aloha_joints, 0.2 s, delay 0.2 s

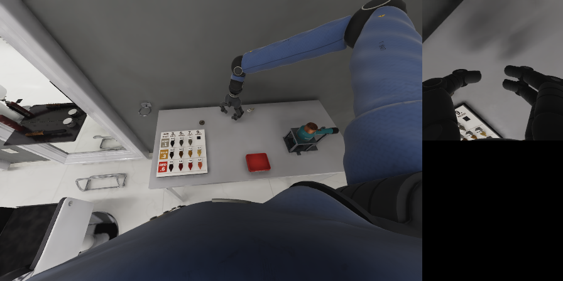R joints 94 37 -124 98 -56 -1 -78, 765 -243 895, 2 3 -100, -67 -74 -4, 41, tips 0 -33 158, 15 31 160, -15 31 160. Torso joints 861. Base. Head -9 59. Camera 125 -17 1661, 51 -7 -86, -15 -99 0
[1.646, 0.639, -2.165, 1.705, -0.982, -0.022, -1.368, 0.27, 0.000, -0.033, 0.158, 0.015, 0.031, 0.160, -0.015, 0.031, 0.160, 0.861, 0.000, 0.000, 0.000, -0.150, 1.027]

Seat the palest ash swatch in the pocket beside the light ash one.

[1.640, 0.717, -2.173, 1.552, -0.997, 0.051, -1.325, 0.27, 0.000, -0.033, 0.159, 0.015, 0.031, 0.160, -0.015, 0.031, 0.160, 0.864, 0.000, 0.000, 0.000, -0.148, 1.024]
